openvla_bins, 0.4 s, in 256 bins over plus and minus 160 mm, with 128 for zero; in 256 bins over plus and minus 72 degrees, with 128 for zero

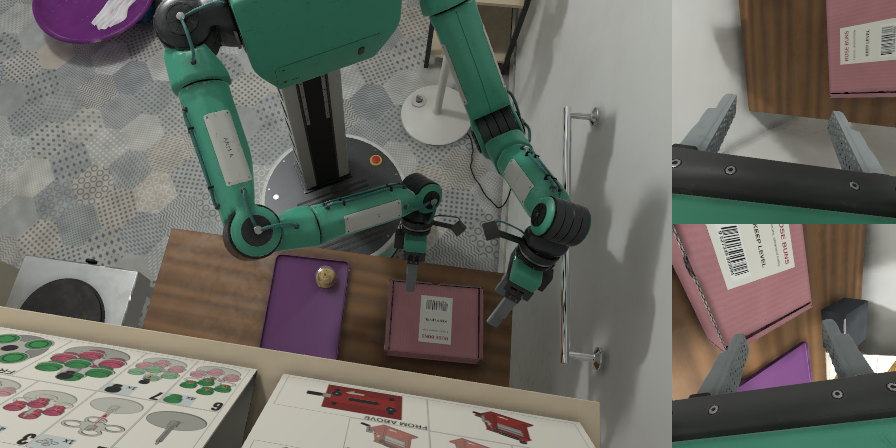R 171 121 1241, -4 90 44, -13 43 -89, 70. L 304 149 1014, -30 74 60, 38 -49 79, 86. Base. Camera 1380, -6 -38 -92

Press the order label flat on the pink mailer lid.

done
